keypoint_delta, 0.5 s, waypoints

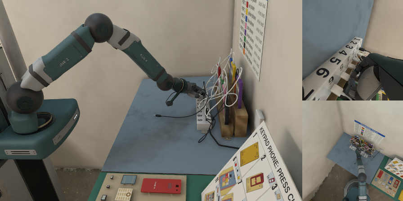R 205 542 1008, 82 51 -25, 24 8 97, 0, tips 17 38 106, 19 53 108, 6 43 70. Base. Camera 606, -5 46 89, 99 11 0

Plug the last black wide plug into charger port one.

R500512497498502500498502500t501509495i502490494m500500498 B500500500
